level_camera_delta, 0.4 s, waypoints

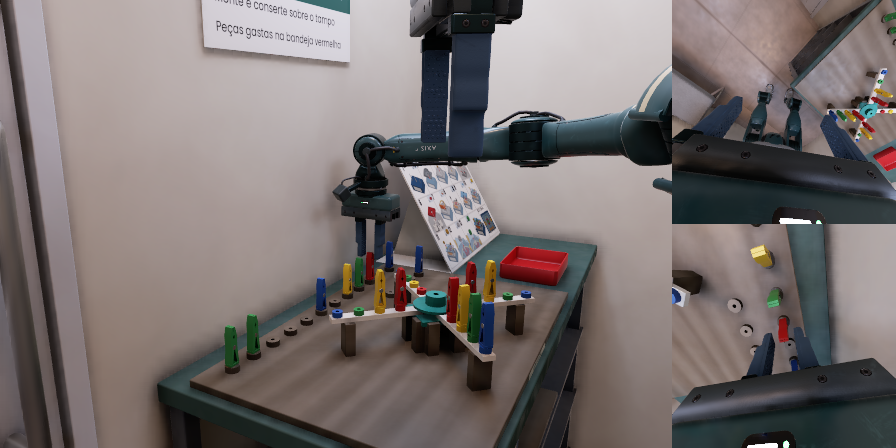R 68 306 1050, 0 100 0, -85 0 53, 28. L 82 25 398, 0 100 0, 1 0 100, 110. Base. Camera 387, 0 23 97, 100 1 0

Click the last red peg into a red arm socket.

R500523500 L500500500 B500500500
